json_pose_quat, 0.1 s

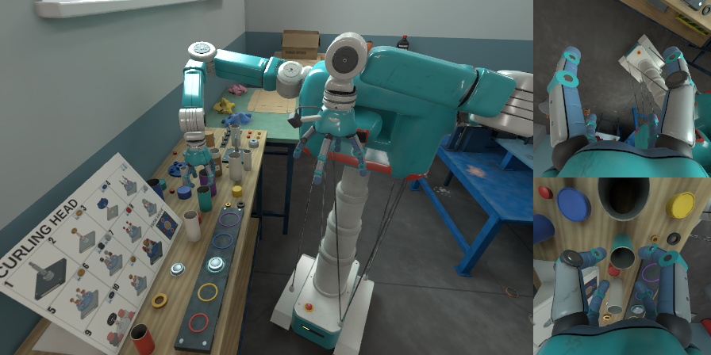R 355 -448 127, -1 0 -100, 25 97 0, 61, tips 0 -36 123, 37 0 123, 0 38 123, -37 0 123. L 418 -23 356, 0 0 -100, 0 -100 0, 126, tips 0 73 123, 73 0 123, 0 -73 123, -73 0 123. Base. Camera 930 87 663, -73 -37 -57, -46 89 2
{"right": {"position": [0.355, -0.448, 0.127], "rotation": [0.004, -0.125, -0.992, -0.001], "gripper": 0.061, "thumb": [0.000, -0.036, 0.123], "index": [0.037, 0.000, 0.123], "middle": [0.000, 0.038, 0.123], "ring": [-0.037, 0.000, 0.123]}, "left": {"position": [0.418, -0.023, 0.356], "rotation": [0.000, -1.000, 0.000, 0.001], "gripper": 0.126, "thumb": [0.000, 0.073, 0.123], "index": [0.073, 0.000, 0.123], "middle": [0.000, -0.073, 0.123], "ring": [-0.073, 0.000, 0.123]}, "base": [0.000, 0.000, 0.000]}

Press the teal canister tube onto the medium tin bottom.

{"right": {"position": [0.356, -0.447, 0.115], "gripper": 0.058, "thumb": [0.000, -0.034, 0.122], "index": [0.033, 0.000, 0.122], "middle": [0.000, 0.035, 0.122], "ring": [-0.033, 0.000, 0.122]}}
